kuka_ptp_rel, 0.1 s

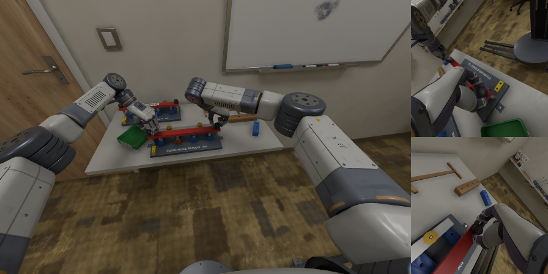R joints 90 17 -92 71 60 -110 123, 649 -154 93, 0 0 -100, 27 -96 0, 21, tips 15 28 124, 24 64 125, 6 65 125, -10 40 65, -22 39 59. L joints 84 20 -74 39 112 -98 -94, 648 160 94, 0 0 -100, 42 91 0, 23, tips 15 -27 125, 23 -66 125, 6 -65 125, -10 -40 66, -21 -39 59. Torso joints 557. Base. Head -9 44. Camera 132 -14 517, 71 -12 -69, -16 -99 0

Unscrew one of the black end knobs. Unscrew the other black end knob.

R: PTP_REL {A1 -0.02, A2 0.08, A3 0.04, A4 0.10, A5 -0.03, A6 -0.01, A7 0.03}
R: GRIP(4.3)
R: SET_thumb({thumb_x 0.1, thumb_y 3.2, thumb_z -1.6})
R: SET_index({index_x 0.1, index_y -2.4, index_z -0.5})
R: SET_middle({middle_x 0.0, middle_y -2.4, middle_z 0.2})
R: SET_little({little_x 0.2, little_y 0.3, little_z -1.5})
L: PTP_REL {A1 0.00, A2 0.04, A3 -0.01, A4 0.15, A5 0.00, A6 0.04, A7 0.10}
L: GRIP(5.8)
L: SET_thumb({thumb_x 1.0, thumb_y -9.9, thumb_z -2.9})
L: SET_index({index_x -1.0, index_y 4.0, index_z -1.0})
L: SET_middle({middle_x -0.3, middle_y 4.9, middle_z -2.0})
L: SET_ring({ring_x 0.1, ring_y 0.2, ring_z -2.7})
L: SET_little({little_x 0.2, little_y 0.0, little_z -2.3})
